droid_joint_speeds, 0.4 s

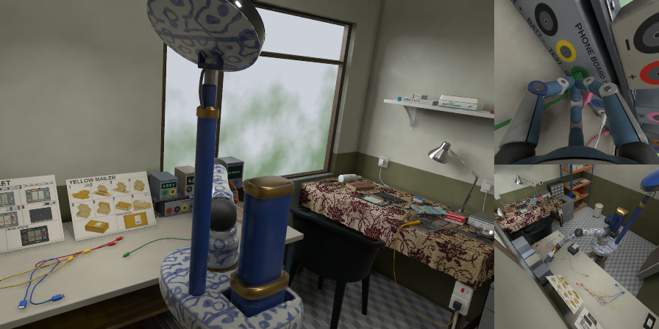R joints 29 74 -9 67 121 39 -75, 749 -319 45, 88 1 -47, 24 -87 43, 3, tips 0 -12 145, 5 3 145, -10 4 145. Torso joints 527. Base. Camera -876 666 818, 75 -61 -26, -61 -79 9

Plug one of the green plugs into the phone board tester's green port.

[0.02, -0.14, -0.01, 0.27, 0.10, 0.10, -0.17, 0.78, 0.000, -0.030, 0.004, 0.033, 0.021, 0.007, -0.031, 0.020, 0.007, 0.000, 0.001, 0.000, 0.002]
